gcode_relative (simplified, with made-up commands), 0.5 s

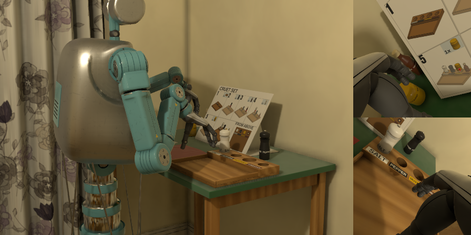R 348 -119 892, 0 0 -100, 100 0 0, 96, tips 15 -12 123, 21 106 124, 4 106 125. L 539 431 916, -1 0 -100, -85 -53 1, 71, tips 15 -4 125, 22 -90 126, 4 -90 125. Base. Camera -299 -1683 1294, 33 93 -17, 94 -34 -1

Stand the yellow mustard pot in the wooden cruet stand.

T2 G91 G1 X15.0 Y71.6 Z-19.2 A-0.3 B0.1 C9.1 S71.3
